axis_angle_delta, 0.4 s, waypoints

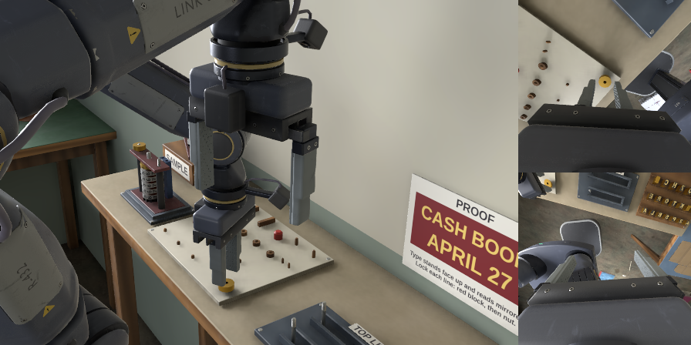R 232 -307 299, 0 0 -100, 0 -100 0, 110. L 417 -109 36, 0 1 -100, -98 -21 0, 34. Camera -198 -657 567, 72 56 -41, 62 -79 0

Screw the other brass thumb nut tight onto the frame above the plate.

right position: 0.0 0.0 0.0; rotation: -0.55 -0.83 -0.05 0.1
left position: -0.1 0.0 -1.9; rotation: -0.77 0.11 -0.63 0.6
